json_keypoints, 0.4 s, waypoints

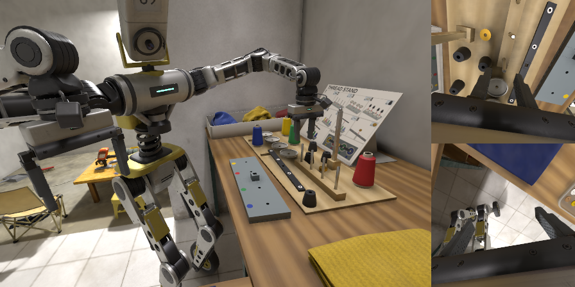R 310 -347 1037, 0 0 -100, 0 -100 0, 110. L 486 297 938, 0 0 -100, -70 -71 0, 40. Base. Camera 681 -445 1208, -60 72 -35, 79 61 -9
{"right": {"points": [310.2, -347.4, 1157.4, 310.2, -282.5, 1037.4, 310.2, -412.5, 1037.4]}, "left": {"points": [486.2, 296.9, 1058.4, 465.0, 275.4, 938.4, 507.4, 318.4, 938.4]}, "base": [0.0, 0.0, 0.000]}

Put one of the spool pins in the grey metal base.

{"left": {"points": [484.4, 295.1, 975.0, 463.2, 273.6, 855.0, 505.6, 316.6, 855.0]}, "base": [-0.1, 0.0, 0.000]}
